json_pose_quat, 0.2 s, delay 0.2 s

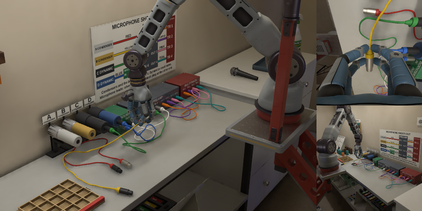R 633 259 151, -10 0 -99, 99 1 -10, 1, tips 19 -7 146, 18 10 146, -18 15 146, -18 -15 146. Base. Camera -308 1359 866, 56 -72 -41, -79 -62 0
{"arm": {"position": [0.633, 0.259, 0.151], "rotation": [0.038, -0.703, -0.709, 0.036], "gripper": 0.001, "thumb": [0.019, -0.007, 0.146], "index": [0.018, 0.010, 0.146], "middle": [-0.018, 0.015, 0.146], "ring": [-0.018, -0.015, 0.146]}, "base": [0.000, 0.000, 0.000]}

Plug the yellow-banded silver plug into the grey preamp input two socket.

{"arm": {"position": [0.679, 0.155, 0.150], "rotation": [0.034, -0.409, -0.909, 0.073], "gripper": 0.000, "thumb": [0.019, 0.014, 0.134], "index": [0.018, -0.021, 0.127], "middle": [-0.018, -0.017, 0.128], "ring": [-0.018, 0.015, 0.130]}}
